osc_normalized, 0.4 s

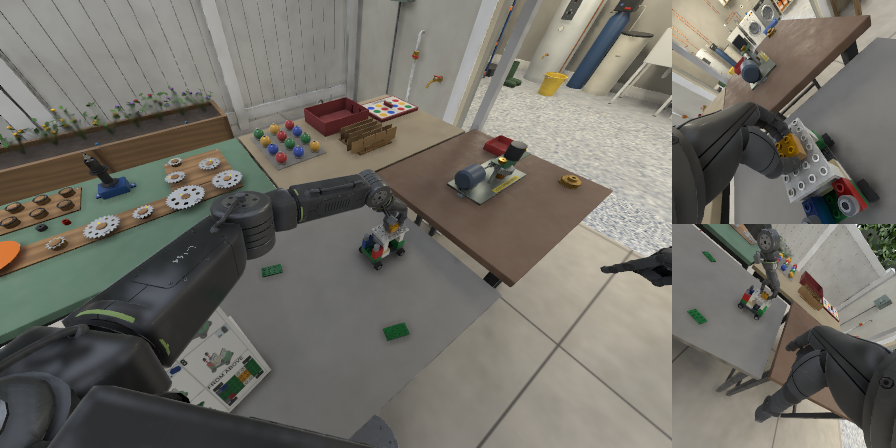R 372 -420 1091, 0 0 -100, 82 57 0, 60, tips 13 -10 103, 13 87 105, 5 36 62, -8 34 55, -18 33 50. L 627 -73 896, 0 0 -100, -68 73 0, 26, tips 12 -19 104, 20 -57 105, 5 -58 105, -9 -36 47, -18 -35 43. Base. Head 10 48. Camera 130 11 1431, 66 12 -74, 17 -98 0

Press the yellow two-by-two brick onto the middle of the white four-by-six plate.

[0.000, 0.000, 0.000, 0.000, 0.000, 0.000, -0.49, 0.000, 0.000, 0.000, 0.000, 0.000, 0.000, 0.000, 0.000, 0.000, 0.000, 0.000, 0.000, 0.000, 0.000, 0.000, -0.003, 0.003, -0.016, 0.000, 0.000, 0.000, 0.73, 0.000, 0.000, 0.000, 0.000, 0.000, 0.000, 0.000, 0.000, 0.000, 0.000, 0.000, 0.000, 0.000, 0.000, 0.000, 0.000, 0.000, 0.000, 0.000, 0.000]
